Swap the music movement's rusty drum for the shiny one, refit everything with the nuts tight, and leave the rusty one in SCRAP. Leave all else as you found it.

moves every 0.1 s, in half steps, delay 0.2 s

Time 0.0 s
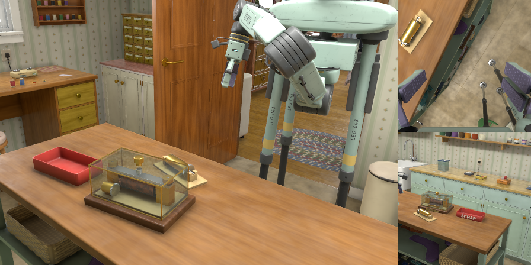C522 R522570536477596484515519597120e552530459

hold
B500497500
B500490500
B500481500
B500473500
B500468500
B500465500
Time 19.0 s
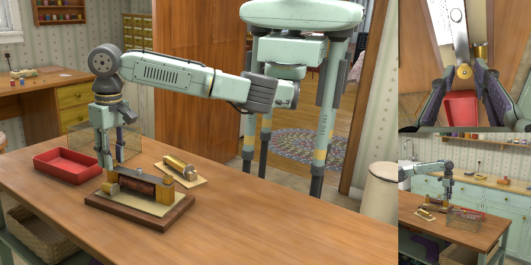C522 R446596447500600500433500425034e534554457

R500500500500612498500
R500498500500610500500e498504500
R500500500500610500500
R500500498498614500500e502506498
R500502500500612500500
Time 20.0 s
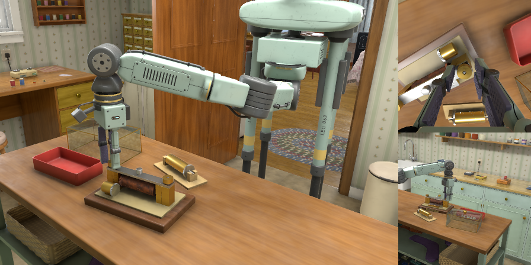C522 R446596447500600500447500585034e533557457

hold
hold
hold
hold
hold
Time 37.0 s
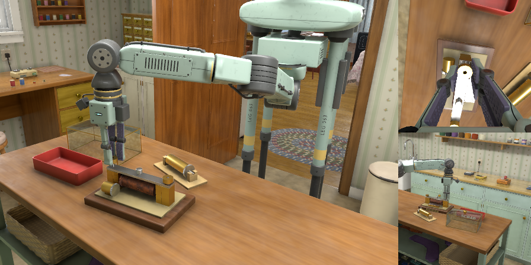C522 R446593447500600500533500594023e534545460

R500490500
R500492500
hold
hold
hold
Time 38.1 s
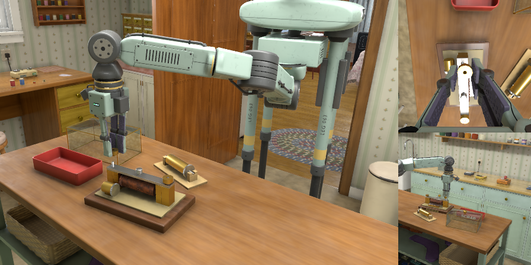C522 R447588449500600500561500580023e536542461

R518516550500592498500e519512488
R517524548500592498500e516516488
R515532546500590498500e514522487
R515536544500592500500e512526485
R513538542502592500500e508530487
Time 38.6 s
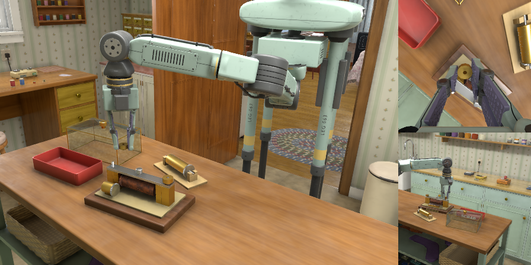C522 R451592462500600499600500509023e540546457

R514540538502592498500e505532489
R512546536500592498500e505536489
R510548531500592500500e501534490
R509550527500590500500e503536490
R507548523500586500500e501536492
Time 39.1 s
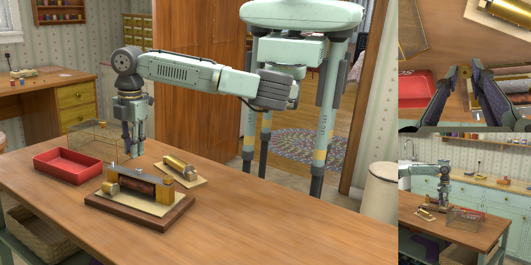C522 R454603473500600500572500430023e542555454

R506544519500576500500e501530494
R503538510500560500500
R502532504500538500500
R502526502500520500500
R502514500
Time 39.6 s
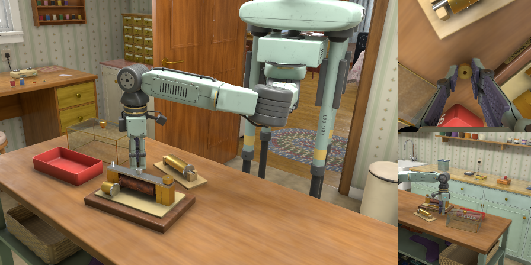C522 R456614477500600500516500401023e543562452

R500504500500502500515
hold
hold
hold
hold
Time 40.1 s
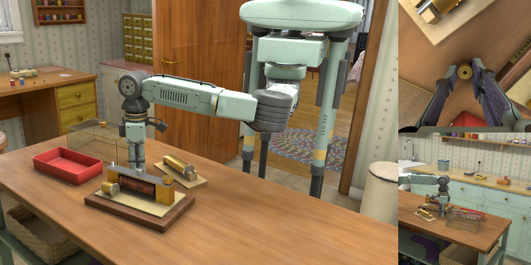C522 R456618478500600500506500400032e543564452

hold
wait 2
R500482500500508500500
R500462498500522500503
R503444492500544500500
R510440483500564500500e510472501
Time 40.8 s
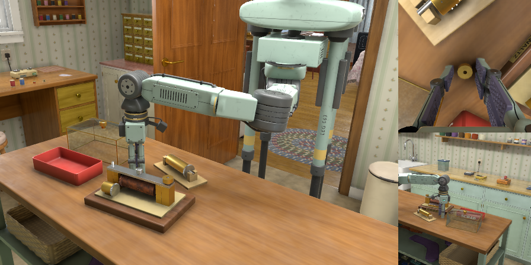C522 R456615478500600500502500400038e543563452

R518444468500574500500
R524448452498578500500e527482495
R531450439498586498500e534464498
R536450432500592498500e543466497
R536454432500592500500e542464499
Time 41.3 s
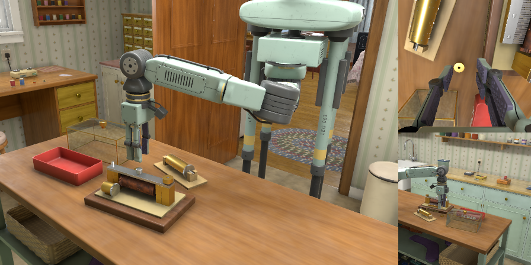C522 R460600469499600500442500418041e549556452

R534460431500590500500e538470500
R537470428498592500500e535492496
R539480424498594500500e539494496
R541492422500590500500e536488498
R541498420498588498500e532498498
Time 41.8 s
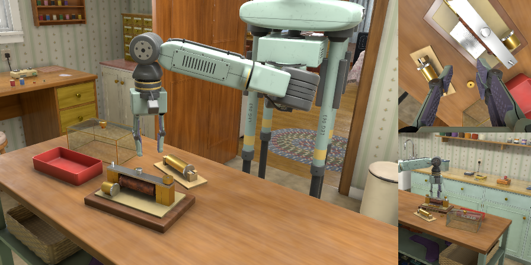C522 R469590452499600500402499482041e557551451

R537500426498584500500e525512495
R531502437500572500500e519514494
R525504455500558500500
R518508466498548500500
R508516481498538500500
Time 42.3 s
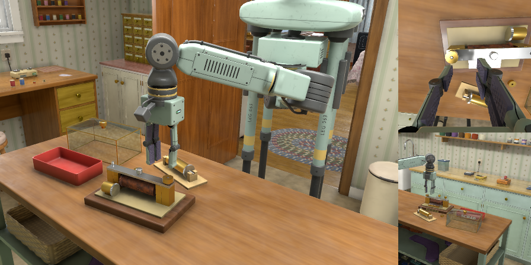C522 R480589431500600501420499560041e566552450

R503518492498528500500
R500512498
R500502500500504500500
R500500500
hold
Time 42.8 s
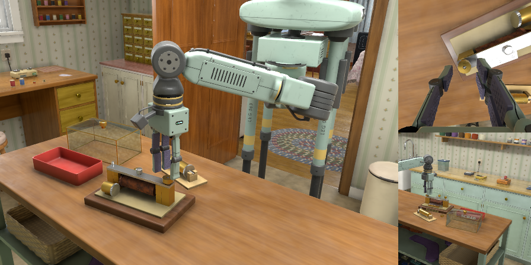C522 R482592428499600500438500578041e567555449

R500502500
R500512500
R500520500
R500522500
R500518500e504500500
R500510500e502498500
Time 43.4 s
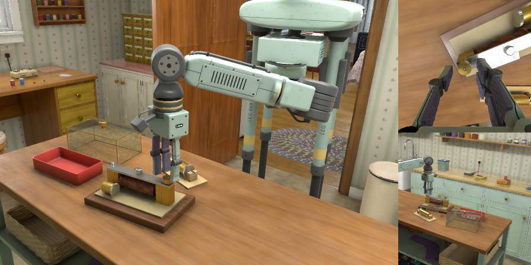C522 R482595428500600500438500578041e567557449

hold
hold
R500502500500500500471
hold
hold
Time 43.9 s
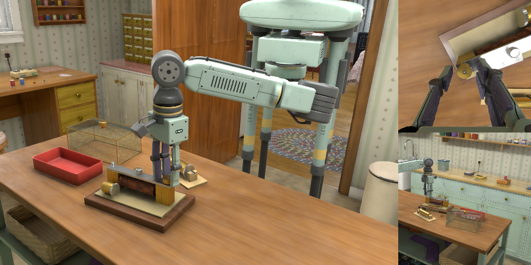C522 R482596428500600500438500578041e568557449

hold
hold
hold
hold
hold
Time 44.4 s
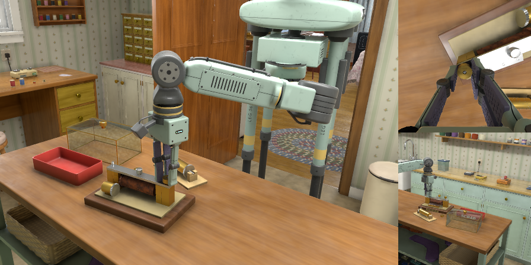C522 R482597428500600500438500578023e568557449

hold
hold
R500498500500454500500
R500498500500408500500e500488502
R500498500500390500500
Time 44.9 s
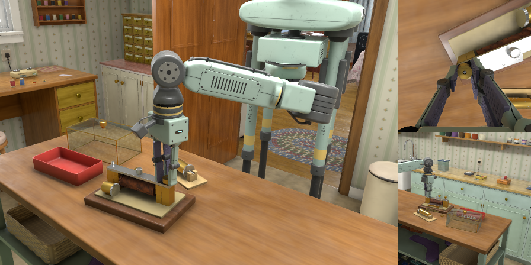C522 R482597428500600500435500576023e568557449

R500498500500388500500e502484504
R500498500500388500500
R500498500500388500500e502484504
R500498500500388500500
R502498500500386500500e504482504
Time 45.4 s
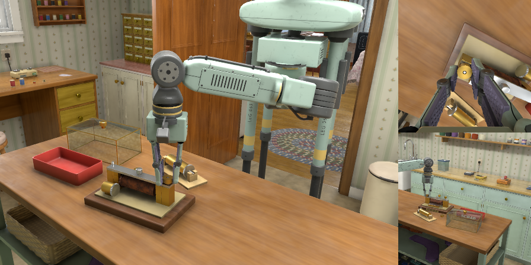C522 R482597428500600500401500484023e568553450

R502498500500386500500
R502498500500386500500e502482504
R502498500500388500500e503480506
R502498500500388502500
R502498500500388502500e505478507
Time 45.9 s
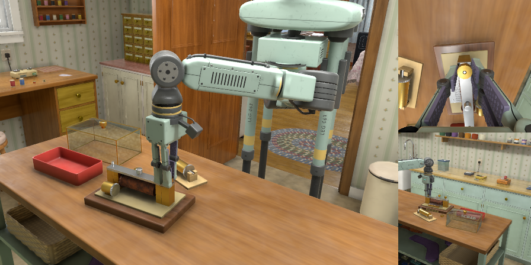C522 R482597428500600500464500407023e568549451

R502498500500390500500
R502498500500386500500e501476508
R502498500500388500500
R502498500500388500500
R502498502500386500500e500500500
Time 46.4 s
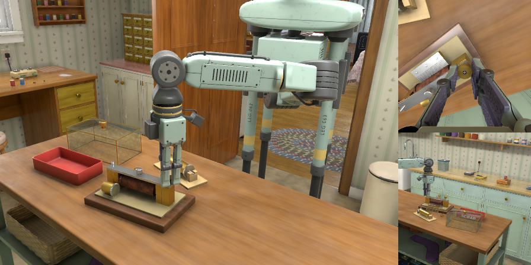C522 R482597427500600500562500422023e569544453

R502498502500388500500
R502498502500386500500
R502498502500388500500e502502498
R502498502500386500500
R502498502500390502500e500502498
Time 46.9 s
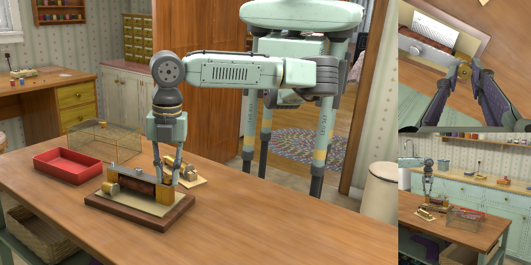C522 R482596427500600500599500516023e568543453

R500498502500398502511
R500498502500434502500
hold
R500502500500496500500
R500502500500508500500
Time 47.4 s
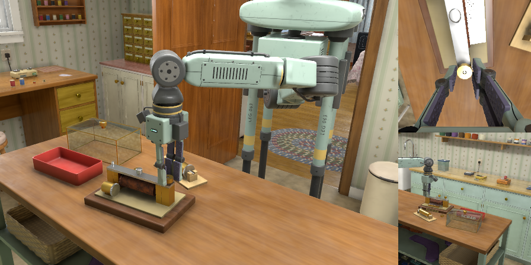C522 R482596428500600500557500582034e569543453

R500500500500548500500
R500500500500588500500
R500500500500606500500
R500500500500612498500e496516496
R500500500500614498500
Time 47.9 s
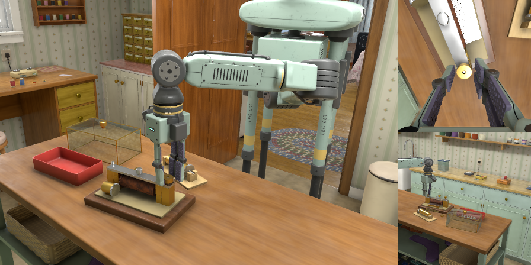C522 R482596428499600500581500559034e569546452

R500500500500614500500
R500502500500614500500e499520494
R500502500498610500500
R500500500500612500500e498508498
R500500500500612500500
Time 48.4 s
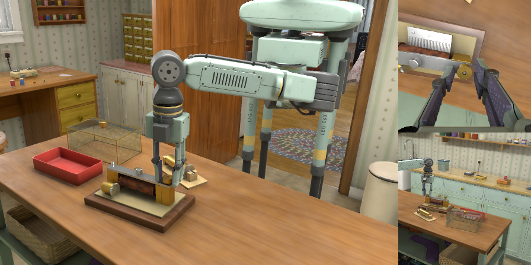C522 R482596427500600500587500451034e568552450

R500498500500612500500
R500500500500614500500e496516496
R500502500500612498500
R500500500498612500500e498500500
R500500500500614500500e504482504
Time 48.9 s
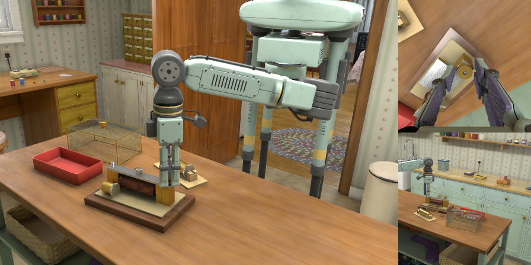C522 R482596427500600500502500400034e567556449

R500498500500610500500
R500498500500610500500e500502500
R500502500500614500500
R500500498498612500500e498508498
R500500500500612500500e502488502
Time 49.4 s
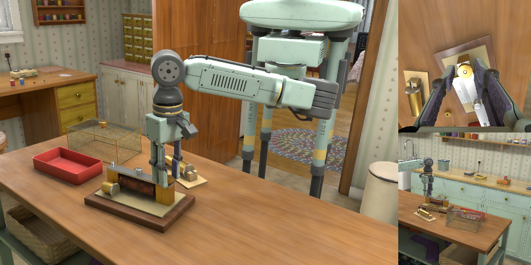C522 R482596428500600500420500440034e568555449

R500500502500612500500e502486502
R500500500500612500500e500500500
R500500500500614500500
R500500500500604500500e498512498
R500500500500566500500
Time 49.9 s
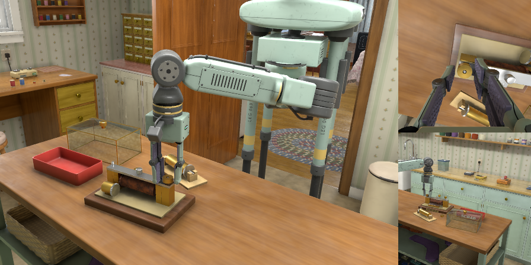C522 R482596428500600500408500539034e568555449

R500500500500526500500
hold
R500500500500500500486
hold
hold
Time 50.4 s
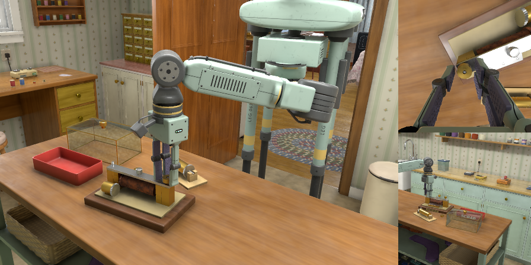C522 R482596428500600500438500579034e567556449

hold
hold
hold
R500500500500452500500e502492502
R500500500500406500500
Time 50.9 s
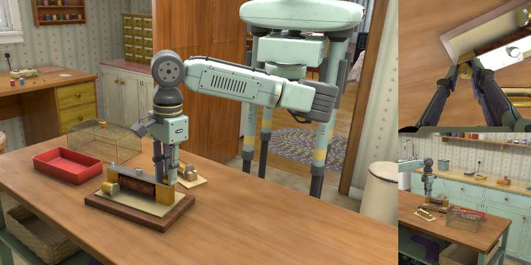C522 R482596427500600500438500579023e567556449

R500500500500388500500e500488502
R500500500500390500500e505480505
R500500500500386500500
R500500500500386500500
R500500500500386500500e502484504
